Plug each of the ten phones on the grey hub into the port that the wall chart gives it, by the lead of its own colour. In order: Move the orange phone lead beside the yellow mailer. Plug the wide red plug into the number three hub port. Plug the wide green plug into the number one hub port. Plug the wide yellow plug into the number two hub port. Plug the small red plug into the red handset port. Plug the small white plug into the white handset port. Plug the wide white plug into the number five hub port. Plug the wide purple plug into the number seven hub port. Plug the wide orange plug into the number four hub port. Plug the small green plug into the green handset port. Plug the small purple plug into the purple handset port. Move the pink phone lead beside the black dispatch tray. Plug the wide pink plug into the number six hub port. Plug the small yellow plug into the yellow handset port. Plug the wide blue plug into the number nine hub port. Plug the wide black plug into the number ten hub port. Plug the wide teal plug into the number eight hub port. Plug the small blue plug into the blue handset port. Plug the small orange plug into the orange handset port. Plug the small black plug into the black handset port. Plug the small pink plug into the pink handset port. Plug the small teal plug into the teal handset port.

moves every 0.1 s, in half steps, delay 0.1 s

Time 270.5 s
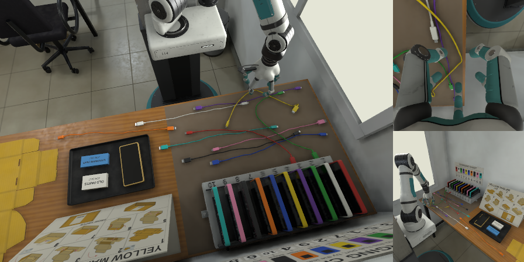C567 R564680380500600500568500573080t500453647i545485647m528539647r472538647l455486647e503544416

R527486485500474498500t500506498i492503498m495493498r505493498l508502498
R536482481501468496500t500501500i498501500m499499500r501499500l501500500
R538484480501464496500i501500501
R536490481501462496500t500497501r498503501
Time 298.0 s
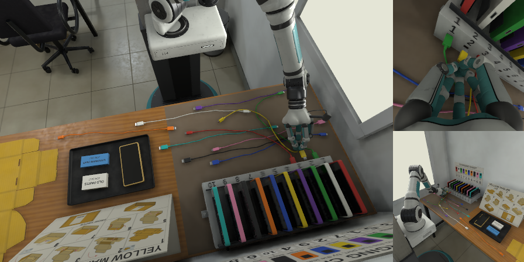C567 R595687313513558419403525502002t500489649i516493644m508503648r499507650l493498651e531572398

R500496498502500501500
R500496498505500505500
R499496496507500504500
R499494496507500504500
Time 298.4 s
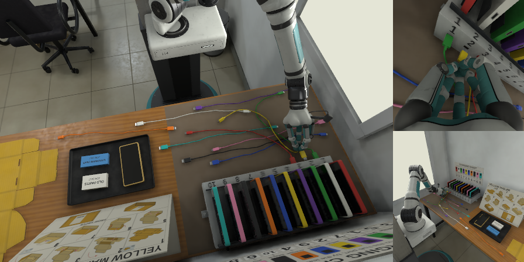C567 R596687313511561421403522503002t500489649i516493644m508503648r499507650l493498651e531572398

R499494496
R499496496
R499498494
R499498494
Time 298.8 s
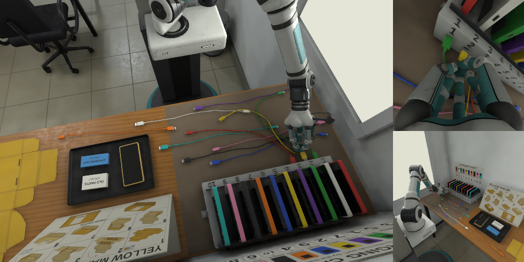C567 R596686312510562422402521504002t500489649i516493644m508503648r499507650l493498651e530572397

R499498496
R499498496
Rl514504493
hold
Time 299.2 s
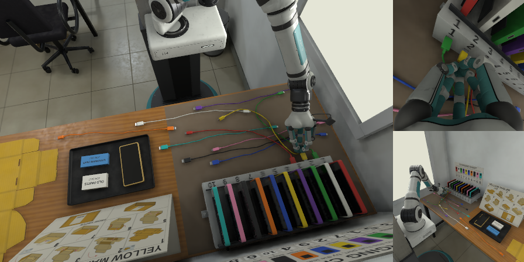C567 R596686311510562422402521504002t500489648i516493644m508503648r499507650l493498651e531572397

hold
R497496503
R495496505
R495496503
